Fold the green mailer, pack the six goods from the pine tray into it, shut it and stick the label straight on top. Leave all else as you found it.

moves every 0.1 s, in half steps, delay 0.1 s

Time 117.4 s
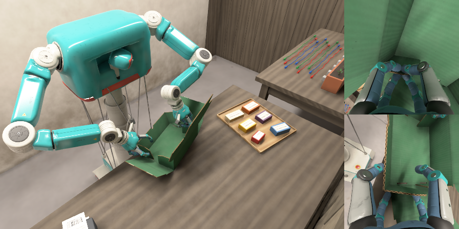C542 R463708424556578528541503409080t500450625i544500625m500544625r456500625e367646384 L513708458539592493426527438002t500508618i510500619m500493618r493500619e533652522

R508500504508492522500t500479499m500531501
R508496508512496520500t500479499i530500503m500530503r468500501
R504496506516500520500t500492499i516500499m500515499r484500499
R502494506518504520500t500501500i506500499m500504499r496500499
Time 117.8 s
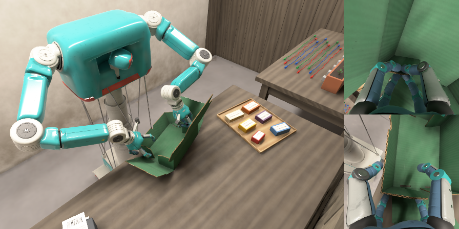C542 R464708425540584537545517412094t500444623i550500624m500551623r447500623e376643383 L513708458539592493426527438002t500508618i510500619m500493618r493500619e533652522

R500494506518506520500m500503500r499500500
R500496504516504520500t500503500i501500500m500500501r501500500
R502496502516504520500i499500500m500499500r501500500
R502496504518504520500t500502500i498500500m500498500r502500500
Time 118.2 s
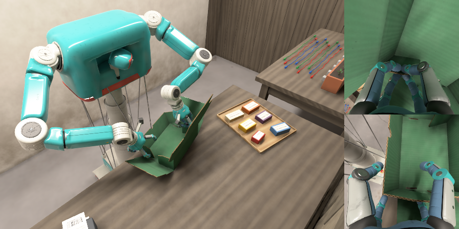C542 R463707427529584547538535414095t500446623i555500623m500555623r445500623e380642383 L513708458539592494426527438002t500508618i510500619m500493618r493500619e533652522

R502496504518504518500
R502496504516504518500t500502500i496500500m500496500r504500500
R502494502512504520500t500509500i486500500m500486500r515500500
R504492502504502522500t500519499i472500497m500472497r528500497
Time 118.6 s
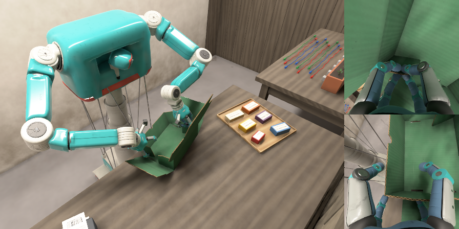C542 R463707428519581556529550418091t500448623i552500623m500552623r448500623e384644385 L513708458539592494426527438002t500508618i510500619m500493618r493500619e533652522

R508492502494500522500t500529495i459500489m500459489r541500489
R510492500488498522500t500517497i475500494m500474494r526500494
R510490500486496522500t500488501i519500502m500519502r483500502
R512490500486496522500t500484503i526500506
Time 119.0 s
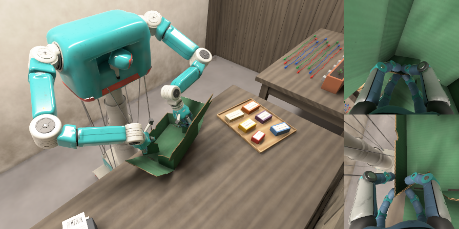C542 R464705428505585552521550416033t500473620i517500617m500520618r478500619e391641385 L513708458539592494426527438002t500508618i510500619m500493618r493500619e533652522

R510492500486496522500t500486503i524500505m500530504r471500503
R508492500486496522500t500499501i507500501m500507501r493500500
R510492500486496522500t500501500m500497500r502500500
R508492500490496516500t500501500r506500500e540480514
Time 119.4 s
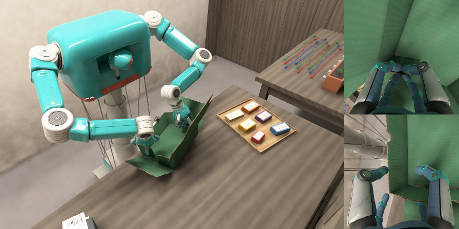C542 R465704428491589544516545412078t500457623i543500623m500549624r451500623e402636388 L513708458539592494426527438002t500508618i510500619m500493618r493500619e533652522

R504496500496498508500r504500500
R502498498m500497500
hold
Rm500499500r501500500
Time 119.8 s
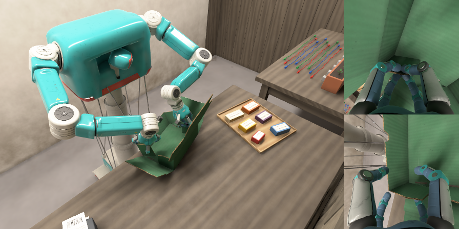C542 R465703428483590539514542410072t500458623i542500623m500543623r457500623e407634390 L513708458539592494426527438002t500508618i510500619m500493618r493500619e533652522

hold
hold
R506470502494498498500t500501500i499500500m500499500r501500500
R510444504484498494500t500503500i497500500m500496500r504500500
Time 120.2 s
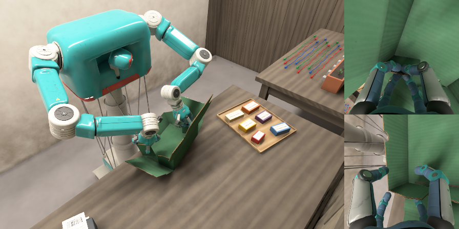C542 R465703428483591539515541410071t500458623i542500623m500542623r457500623e407634390 L513708458539592494426527438002t500508618i510500619m500493618r493500619e533652522

R518456506472496486500t500507498i490500498m500490498r510500498
R526488508462492482500t500516496i477500494m500476494r523500494
R530510510456490479500t500527491i464500485m500464485r536500485
R530526510458492482500t500498501i504500501m500504501r496500501
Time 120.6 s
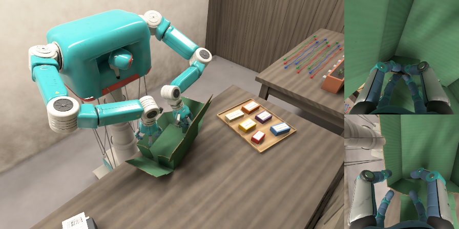C542 R470696429493598516522517404044t500469621i527500620m500527620r472500620e409625389 L513708458539592494426527438002t500508618i510500619m500493618r493500619e533652522

R522550508474496488500i515500505m500515505r485500505
R516570506e522534522
R510580504 L498528510
R508576506 L498522510
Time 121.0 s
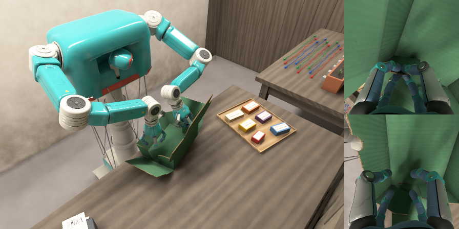C542 R474706430500600500526500403054t500465622i533500622m500533623r467500623e416628394 L513708458539592494426527438002t500508618i510500619m500493618r493500619e533652522

R496558510 L498518508
R482536516m500501500 L498514508
R478516526500510500500 L498512508
R480504536500518500500
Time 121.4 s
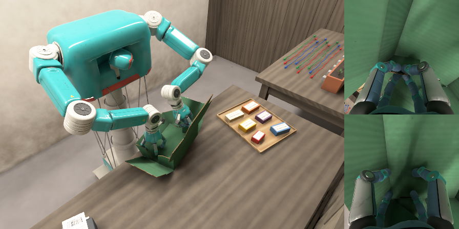C542 R473720433500600500525500403058t500464623i536500623m500536623r464500623e417636397 L513708458538592494426527439002t500508618i510500619m500493618r493500619e533652523

R482500540500522500500t500499501
R486500540500522500500 L502512508502500504500
R490500540500522500500t500498501r497500501e510506510
R492500540500524500500
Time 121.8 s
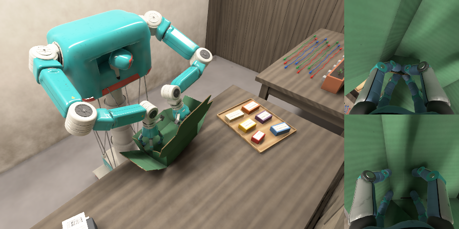C542 R469720441500600500509500400058t500465623i536500623m500536623r465500623e417638398 L512708459537593494425526439001t500508617i510500619m500493618r493500619e533652523

R492500540500524500500
R494500538500520500500
R498500522500512500500r496500500
R500500508
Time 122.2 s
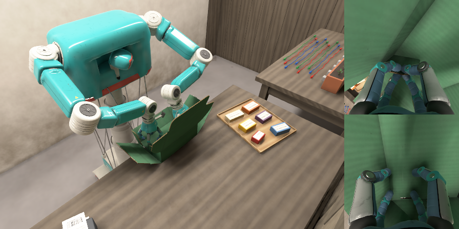C542 R468720449500600500493500400059t500463624i536500623m500536623r465500623e419640401 L512708459537593494425526439001t500508617i510500619m500493618r493500619e533652523

hold
Rt500501500r496500501
R500494500
R498466488504500496500r495500501
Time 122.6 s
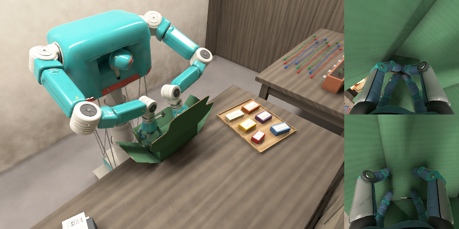C542 R468720449500600500492500400059t500463624i536500623m500536623r465500623e419640401 L512708459537593494425526439001t500508617i510500619m500493618r493500619e533652523

R496432476508498490500
R494408472512494484500r501500500
R488400474518492480500t500497499i503500500m500503500r500500499e439444441 L504514506
R476414468518494478500 L504518506
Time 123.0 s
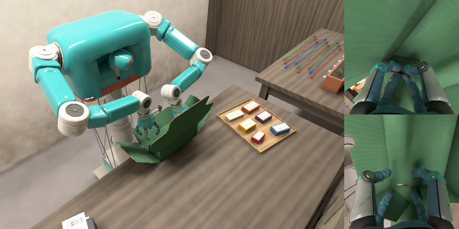C542 R467705445509599508495508400059t500464624i536500623m500536623r461500624e413634393 L512708459537593494425526439001t500508617i510500619m500493618r493500619e533652523

R466434460518496480500t500496500i504500500m500504500r498500500 L504522506
R464458458514498486500t500496500i504500500m500504500r497500500 L504528506
R466474458512500490500t500496500i505500500m500504500r496500500 L504532506
R468478460512500490500t500496500i505500500m500505500r495500500 L504538506
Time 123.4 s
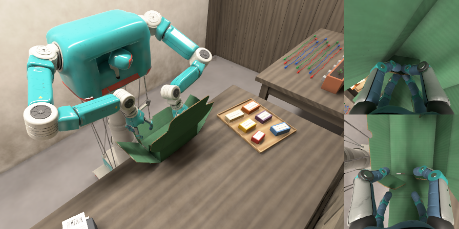C542 R460692437522596520500520402068t500459623i540500623m500540623r460500623e394626382 L512708459538592493425526439002t500508617i510500619m500493618r493500619e533652523

R468478458510500490500t500497500i504500500 L504542506
R468480458510500490500t500495500i505500500m500505500r495500500 L504542508
R514506510498500504500 L504500498500500500500
R530514526494500508500
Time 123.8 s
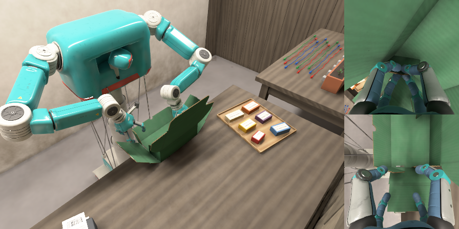C542 R453688429529592526501527404076t500455623i545500623m500545623r455500623e377623378 L512708458538592493426526438002t500508618i510500619m500493618r493500618e533652522

Rt500499500
hold
hold
R500498502
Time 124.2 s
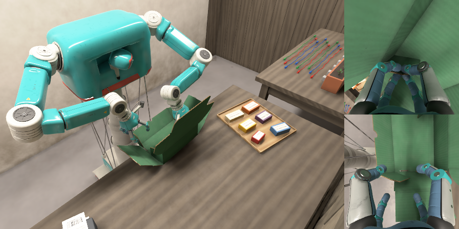C542 R456690432526594524501525403081t500453623i547500623m500547623r453500623e384625379 L512708458539592493426527439002t500508618i510500619m500493618r493500619e533652522

L500506504500500502500
L500524508502500504500
L500538512504500506500
L500540514
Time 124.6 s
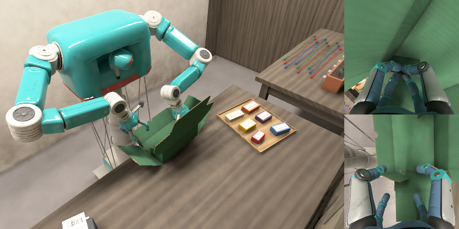C542 R456689432526594524501525403081t500453623i547500623m500547623r453500623e384624379 L512708458539592493426527439002t500508617i510500619m500493618r493500619e533652522

hold
hold
L502500498500500500500
hold
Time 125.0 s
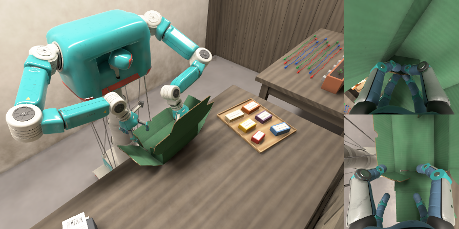C542 R456690432526594524501525403081t500453623i547500623m500547623r453500623e384625379 L512708458539592493425527439002t500508617i510500619m500493618r493500618e533652522

hold
hold
hold
R480484468506498494500t500497500i503500500m500503500r497500500 L500504504
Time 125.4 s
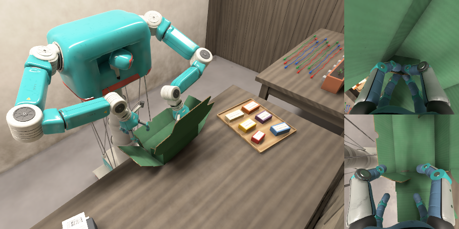C542 R456690432526594524501525403081t500453623i547500623m500547623r453500623e384625379 L513708458539592493426527439001t500508617i510500619m500493618r493500619e533651522

R463470436512494488500t500496500i504500500m500504500r496500500 L500508504
R453468423514494486500t500495500i505500500m500505500r495500500 L500512504
R455472425514496486500t500497500m500504500 L500516506
R457482429514496486500t500496500i505500500m500505500r495500500 L500520508
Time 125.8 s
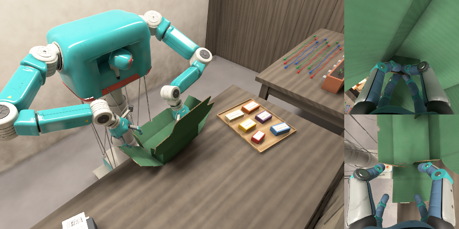C542 R449684419532589532506532406089t500448623i551500623m500551623r449500623e368621378 L513708458540592493426527439002t500508617i510500619m500493618r493500619e533651522

R455496435514498486500 L500524508
R451514441514502486500t500495500i506500500m500506500r494500500 L500528508
R449528447514504486500t500498500i503500500m500503500r497500500 L500530508
R449534451512506486500t500494500i506500500m500506500r494500500
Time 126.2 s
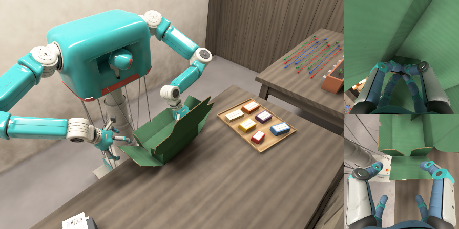C542 R440684407541582541509540409097t500445623i555500623m500555623r445500623e349619380 L513708458540591492426527439002t500508617i510500619m500493618r493500619e533651522

R449538455510508486500t500498500i502500500m500502500r498500500
R452546467504512484500t500494500i506500500m500506500r494500500 L500530510
R460552484496516480500t500498500i502500500m500503500r497500500
R470560510484524474500t500493500i507500500m500507500r493500500e454510525
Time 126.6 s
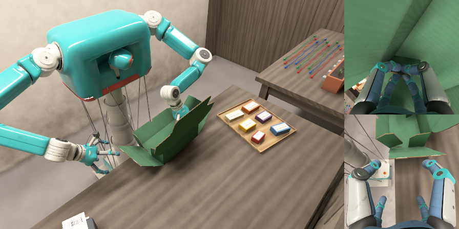C542 R427694397555573542508545411108t500439623i561500623m500561623r439500623e335622385 L513708458540591492426527439002t500508617i510500619m500493618r493500618e533651522

R478562530474528472500t500495500i505500500e464508522
R490536526482520482500e474516518
Rr499500500e480524516
R504500500e482528516
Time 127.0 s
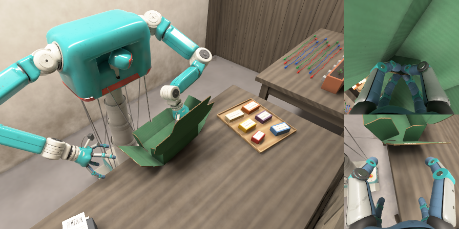C542 R423704401570567523500533406119t500434623i566500623m500566623r434500623e327625390 L513708458540591492426527439002t500508617i510500619m500493618r493500618e533651522

Re482532518
Re482534520
Re482536522
Re484540524
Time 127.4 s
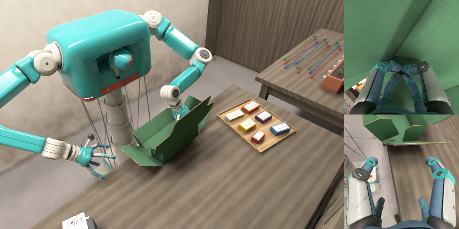C542 R423704401571567523499533406120t500433623i567500623m500567623r433500623e323632394 L513708458540591492426527439002t500508617i510500619m500493618r493500618e533651522

R502498498498498500500e482544528
Re486548530
Re488550532
Re488552536
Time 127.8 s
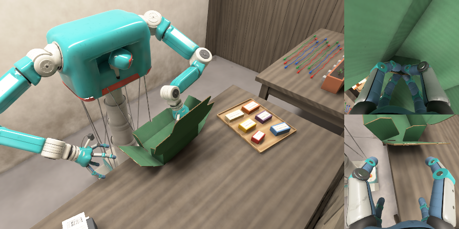C542 R423704401571567523500532405120t500433623i567500623m500567623r433500623e319641400 L513708458540591492426527439002t500508617i510500619m500493618r493500618e533651522

R502508506496504498500t500498500i502500500m500502500r498500500e485556544
R496536526482518484500e467566578
R491560546472530474500t500497500i503500500m500503500r497500500e457586625
R499560562472530474500e470598654
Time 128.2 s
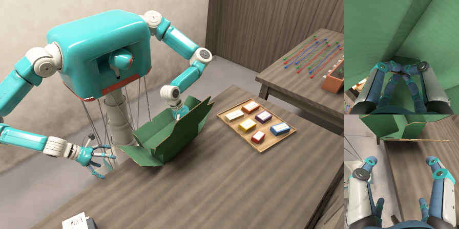C542 R423708403575565515496527404123t500432623i568500623m500568623r432500623e315654411 L513708458540591492426527439002t500508617i510500619m500493618r493500618e533651522

R515548566478524480500
R533528560486512490500
R541508548t500498500i502500500m500502500r498500500
R536488532500500502500
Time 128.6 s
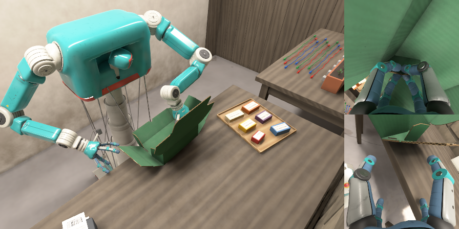C542 R427718418584553491482513402126t500430623i570500623m500570623r430500623e313672441 L513708458540591492426527439002t500508617i510500619m500493618r493500618e533651522

R526478522502498502500t500498500i502500500m500502500r498500500
R524482520502500504500
R526488522502504504500
R526492524502506504500
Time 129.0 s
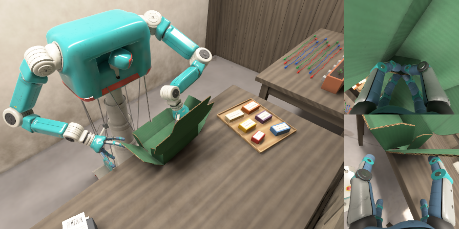C542 R432715423583555492482513403126t500427623i572500623m500573623r427500623e319679448 L513708458540591492426527439002t500508617i510500619m500493618r493500618e533651522

R526496526500508506500
R528496526498508510500
R530492522498506514500
R532488518498504520500
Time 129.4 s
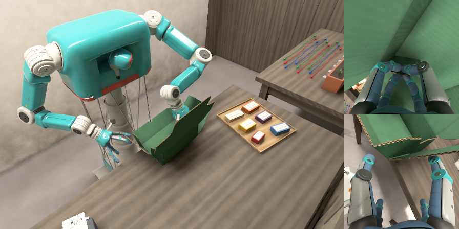C542 R437714428580558487476512404126t500427623i572500623m500573623r427500623e326684459 L513708458540591492426527439002t500508617i510500619m500493618r493500618e533651522

R530486514498502522500
R520490508498502514500
hold
hold
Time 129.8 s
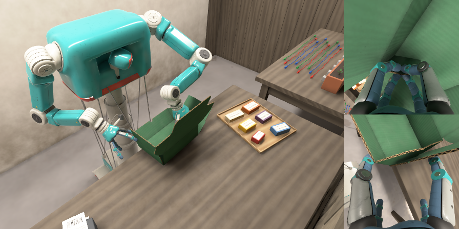C542 R442712431572568485473507404126t500427623i572500623m500573623r427500623e337689464 L513708458540591492426527439002t500508617i510500619m500493618r493500618e533651522

R504498498i501500500
R512496494496496500500
R520492490494492498500
R522490490494492498500
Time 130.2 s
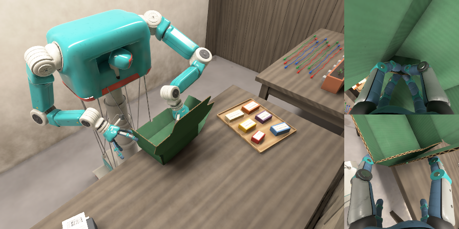C542 R443712431572567485474505404126t500427623i572500624m500573623r427500623e338690463 L513708458540591492426527439002t500508617i510500619m500493618r493500618e533651522

R524488490492494498500i501500499
R526488490492492498500
R526488488492492496500i502500499
R524490488492494496500
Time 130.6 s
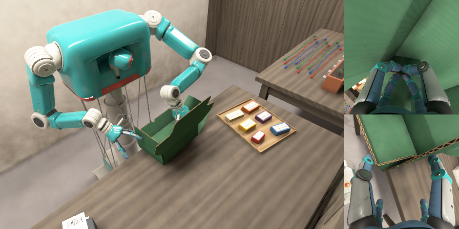C542 R448709429575565485480500402126t500427623i572500623m500573623r427500623e341691458 L513708458540591492426527439002t500508617i510500619m500493618r493500618e533651522

R522490490494494498500
R516492494
hold
Rt500501501
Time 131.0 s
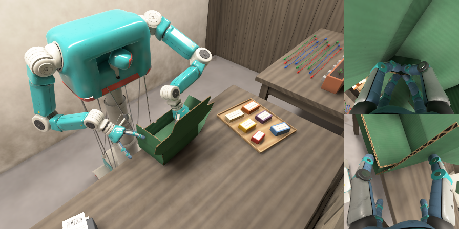C542 R451708427576563486484497401126t500427623i573500623m500573623r427500623e344691454 L513708458540591492426527439002t500508617i510500619m500493618r493500618e533651522

hold
R504500498500498500500i499500500m500499500r501500500
R510498498498490500500t500508502i489500503m500489503r511500503
R516498500498482500500e501496450
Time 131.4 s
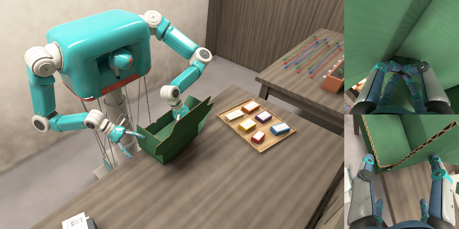C542 R452708427577563487486497401126t500427623i573500623m500572623r428500623e344691453 L513708458540591492426527439002t500508617i510500619m500493618r493500618e533651522

R518500500498476500500i490500503m500491503r509500503
R518500500498474502500t500505501i493500502m500495501r505500501
R520500500498474502500t500505501
R520500502498474502500i495500501m500498500r502500500
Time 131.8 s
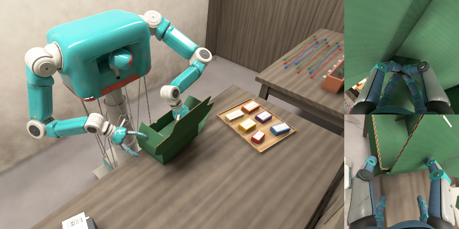C542 R455707427578562500503496400116t500432624i564500625m500561626r439500626e344690442 L513708458540591492426527439002t500508617i510500619m500493618r493500618e533651522

R520500502498474502500t500505501i495500501m500498500r502500500
R520500502498476502500i496500500m500498500r502500500
R518502504502478508500t500505500m500497499r502500499
R514504506504482514500t500505500i496500499r503500499
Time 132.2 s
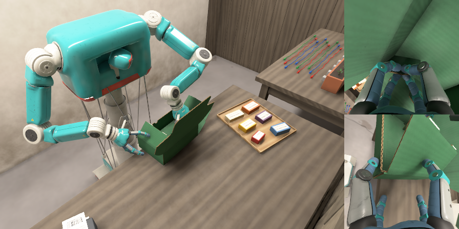C542 R458707428577563513521495402110t500435625i560500626m500559626r441500626e346687430 L513708458540591492426527439002t500508617i510500619m500493618r493500618e533651522

R512504506506486520500t500505500i496500500m500497499r503500499
R512504506506488522500t500506500i495500500m500497500r503500500
R512504506506488522500t500506500i494500500m500496500r504500500
R512504508506488524500i494500499m500496499r504500499
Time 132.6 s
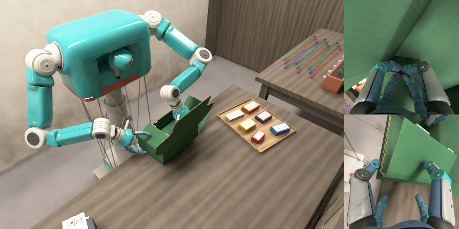C542 R460708429566571524532503405102t500440624i557500625m500555626r445500625e353685422 L513708458540591492426527439002t500508617i510500619m500493618r493500618e533651522

R512504508508488524500t500507500i492500500m500495499r506500499
R510504508508488522500t500508500i490500500m500493499r507500499
R508502506510492522500t500511499i488500499m500491499r509500499
R506502506514498524500t500505499i493500499m500497499r502500499
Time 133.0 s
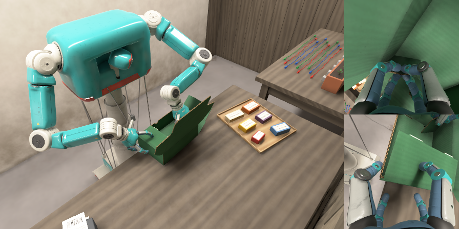C542 R461708431554578532538512408092t500444624i553500624m500550625r451500625e362682415 L513708458540591492426527439002t500508617i510500619m500493618r493500618e533651522

R504500508516502524500i495500500
R502500506516504522500t500501500m500502500
R500500506516504522500t500501500i498500501m500503500r497500500
R502500506514506522500t500499500i500500501m500505500r495500500
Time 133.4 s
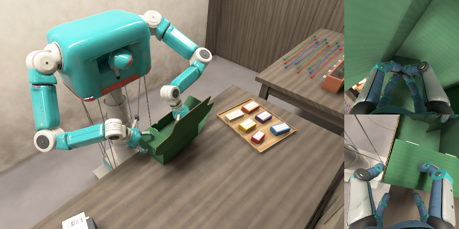C542 R461708432541581542534529411084t500449623i551500623m500546624r453500624e368681413 L513708458540591492426527439002t500508617i510500619m500493618r493500618e533651522

R502500506514506522500t500498500i502500500m500507500r494500500
R502500506516504524500t500499500i501500500m500505500
R502500506516504524500m500502499r498500499
R502500504514506522500t500502499i499500500m500502499
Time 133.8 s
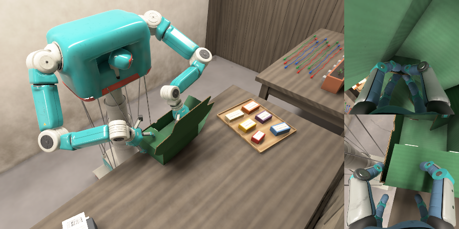C542 R461707433531581550526544414091t500447623i555500623m500552624r448500624e374680412 L513708458540591492426527439002t500508617i510500619m500493618r493500618e533651522

R502500504512504524500t500506500i493500501m500495500r506500500
R504500502506502524500t500511499i484500500m500487499r514500499
R506498502498500524500t500520498i470500497m500472497r527500497
R506498502492498526500t500523495i463500493m500468493r531500493
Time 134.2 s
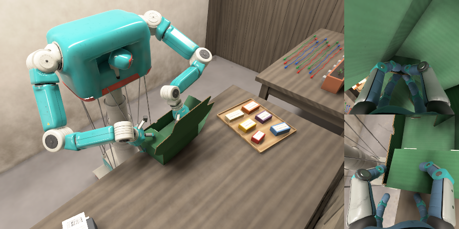C542 R461705434520581555517552416076t500456623i552500623m500545623r456500623e379678411 L513708458540591492426527439002t500508617i510500619m500493618r493500618e533651522

R506500500490498528500t500494500i496500500m500506500r493500500
R506498500488496528500t500490502i503500501m500511501r487500502e544470481
R508496502488496526500t500487503i511500502m500518502r482500503e542462472
R508496498488498526500t500498501i507500502m500505501r494500501e542458472
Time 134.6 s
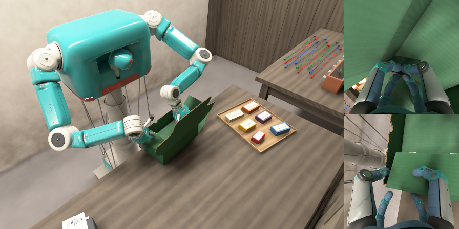C542 R462704434506587549511549413064t500460622i538500622m500538623r464500622e388673407 L513708458540591492426527439002t500508617i510500619m500493618r493500618e533651522

R508496498490498524500i505500501e544456477
R508496498490498522500e540460482
R506498498492498516500m500498500e528476492
R502502498
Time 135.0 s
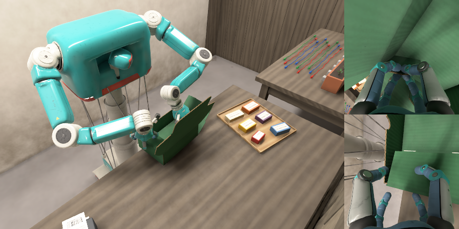C542 R463703434489590541506542410072t500458623i543500623m500543623r458500623e397664402 L513708458540591492426527439002t500508617i510500619m500493618r493500618e533651522

hold
Ri502500501
R502504500500502504500t500503500i498500500m500497500r503500500
R504506500494502512500t500506499i491500499m500491499r509500499e520482496
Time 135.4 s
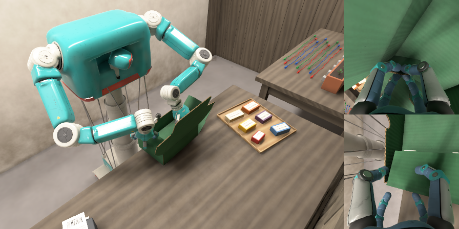C542 R463703434488590541506542409071t500458623i543500623m500542623r458500623e399663402 L513708458540591492426527439002t500508617i510500619m500493618r493500618e533651522

R508508502488500522500t500515497i479500495m500479495r521500495e540466496
R510508502486500528500t500526491i463500487m500465486r535500486e552460501
R508508502486500526500t500527489i460500483m500465483r535500483e550462505
R506512504486500516500t500493503i505500503m500505502r489500504e532474504
